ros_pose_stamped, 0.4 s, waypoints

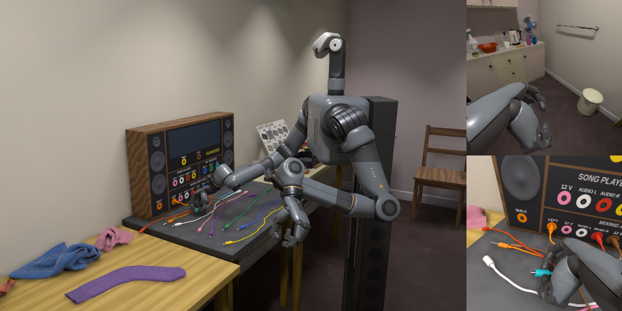R 618 -186 23, 20 41 -89, 75 -65 -13, 0, tips 16 34 107, 25 56 109, 6 45 64, -13 42 57. L 316 498 210, 50 24 -83, 60 -79 13, 10, tips 17 -27 108, 26 -65 109, 6 -44 75, -13 -40 67. Base. Camera 441 1436 702, 0 -97 -25, -100 0 -1
right_pose: {position: {x: 0.6178, y: -0.1864, z: 0.0233}, orientation: {x: -0.890, y: -0.390, z: -0.181, w: 0.150}}
right_gripper: {position: 0.0000}
right_thumb: {thumb_x: 0.0159, thumb_y: 0.0339, thumb_z: 0.1073}
right_index: {index_x: 0.0247, index_y: 0.0557, index_z: 0.1089}
right_middle: {middle_x: 0.0056, middle_y: 0.0448, middle_z: 0.0639}
right_ring: {ring_x: -0.0135, ring_y: 0.0421, ring_z: 0.0566}
left_pose: {position: {x: 0.3159, y: 0.4981, z: 0.2100}, orientation: {x: -0.902, y: -0.323, z: -0.286, w: 0.028}}
left_gripper: {position: 0.0104}
left_thumb: {thumb_x: 0.0173, thumb_y: -0.0275, thumb_z: 0.1077}
left_index: {index_x: 0.0256, index_y: -0.0647, index_z: 0.1090}
left_middle: {middle_x: 0.0056, middle_y: -0.0440, middle_z: 0.0752}
left_ring: {ring_x: -0.0131, ring_y: -0.0402, ring_z: 0.0669}
base: {forward: 0.0000, left: 0.0000, turn_left: 0.000}

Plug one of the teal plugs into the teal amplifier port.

right_pose: {position: {x: 0.5479, y: -0.1636, z: 0.0614}, orientation: {x: -0.934, y: -0.256, z: -0.199, w: 0.151}}
right_thumb: {thumb_x: 0.0189, thumb_y: 0.0459, thumb_z: 0.1023}
right_index: {index_x: 0.0237, index_y: 0.0446, index_z: 0.1029}
right_middle: {middle_x: 0.0056, middle_y: 0.0450, middle_z: 0.0640}
right_ring: {ring_x: -0.0134, ring_y: 0.0422, ring_z: 0.0563}
left_pose: {position: {x: 0.3155, y: 0.4985, z: 0.2099}, orientation: {x: -0.902, y: -0.323, z: -0.286, w: 0.028}}
left_gripper: {position: 0.0107}
left_thumb: {thumb_x: 0.0173, thumb_y: -0.0270, thumb_z: 0.1078}
left_index: {index_x: 0.0257, index_y: -0.0646, index_z: 0.1090}
left_middle: {middle_x: 0.0056, middle_y: -0.0440, middle_z: 0.0751}
left_ring: {ring_x: -0.0131, ring_y: -0.0402, ring_z: 0.0672}
